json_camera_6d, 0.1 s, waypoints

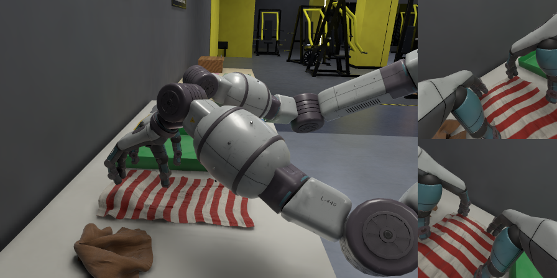R -151 55 1026, -6 99 16, -100 -5 -5, 98, tips 22 -1 153, 30 117 155, 5 117 155. L -167 96 895, -2 89 46, 97 12 -19, 98, tips 21 2 154, 30 -117 155, 6 -117 155. Base. Camera 465, 2 -95 -32
{"right": {"position": [-0.151, 0.055, 1.026], "rotation": [0.041, 0.159, -0.986, -0.998, -0.049, -0.049], "gripper": 0.098, "thumb": [0.022, -0.001, 0.153], "index": [0.030, 0.117, 0.155], "middle": [0.005, 0.117, 0.155]}, "left": {"position": [-0.167, 0.096, 0.895], "rotation": [0.225, -0.449, 0.865, 0.974, 0.118, -0.193], "gripper": 0.098, "thumb": [0.021, 0.002, 0.154], "index": [0.030, -0.117, 0.155], "middle": [0.006, -0.117, 0.155]}, "base": [0.000, 0.000, 0.000]}

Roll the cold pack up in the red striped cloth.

{"right": {"position": [-0.191, 0.062, 1.028], "rotation": [0.017, 0.146, -0.989, -0.999, -0.038, -0.023], "gripper": 0.098, "thumb": [0.022, -0.001, 0.153], "index": [0.030, 0.117, 0.155], "middle": [0.006, 0.117, 0.155]}, "left": {"position": [-0.205, 0.100, 0.905], "rotation": [0.210, -0.465, 0.860, 0.978, 0.104, -0.182], "gripper": 0.098, "thumb": [0.022, 0.002, 0.154], "index": [0.030, -0.117, 0.155], "middle": [0.006, -0.117, 0.155]}, "base": [0.000, 0.001, 0.001]}
